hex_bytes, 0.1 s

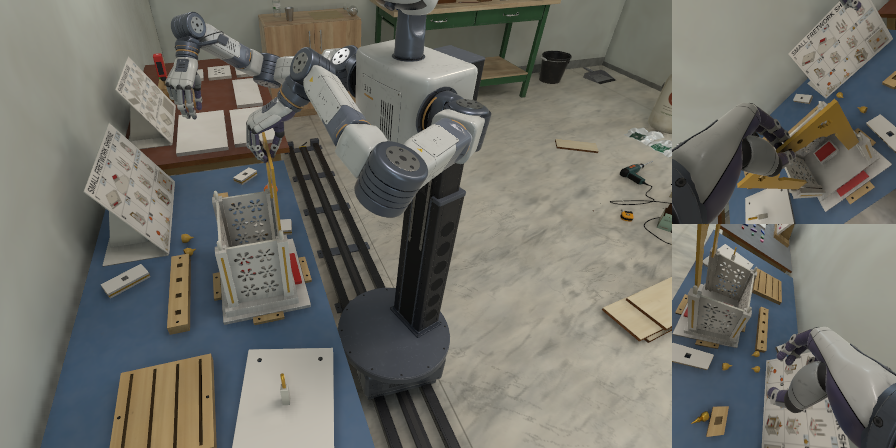R -410 507 1156, 0 100 0, -14 0 -99, 42, tips 15 18 124, 24 75 126, 6 75 125, -10 40 66, -22 40 59. L -166 491 877, -5 100 0, 100 5 8, 2, tips 16 -38 124, 21 -55 126, 4 -53 125, -13 -51 122, -28 -51 109. Base. Camera 895, -1 63 78, 100 1 0

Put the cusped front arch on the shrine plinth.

8008008008008008008FB8008008008008008008008008008008008008008008007FD7F882D800800800FFF800800800800800800800800800800800800800800800800800800
